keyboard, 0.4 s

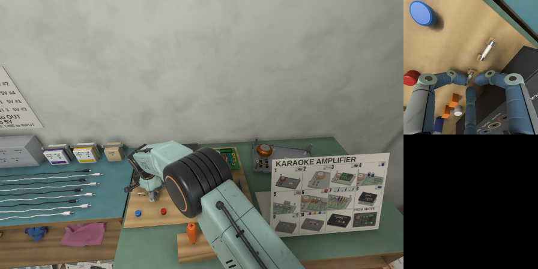R -200 738 479, 0 99 15, -7 -15 99, 17, tips 0 -17 132, 14 9 132, -15 8 132. Base. Camera 762, 0 66 75, 100 0 0

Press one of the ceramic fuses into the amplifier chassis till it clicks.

> f5 x2 thumb 0 2 0 index -2 -2 0 middle 2 -1 0
